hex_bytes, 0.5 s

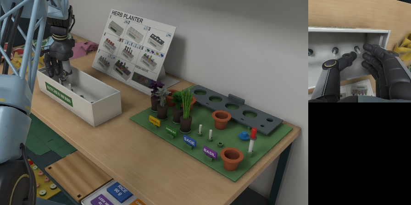R -403 584 1218, -20 96 20, -68 -28 68, 16, tips 0 -21 176, 30 18 178, 0 18 178, -30 18 178. Base. Camera 662, 0 51 86, 100 0 0

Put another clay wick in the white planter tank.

79F61F3BD82D79B9F3E57800800800800800800800800800800800800800800800
